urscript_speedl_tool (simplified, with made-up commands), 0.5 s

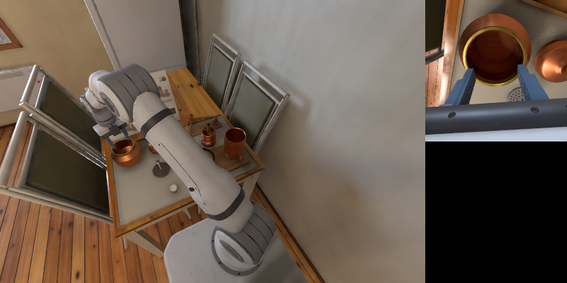R -423 617 520, 1 100 0, 67 0 74, 60. Camera 772, 0 77 64, 100 0 0

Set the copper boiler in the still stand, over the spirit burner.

speedl(in_tool([0.009, -0.005, 0.008, 0.00, 0.00, 0.00]), a=5)
rq_move(24)
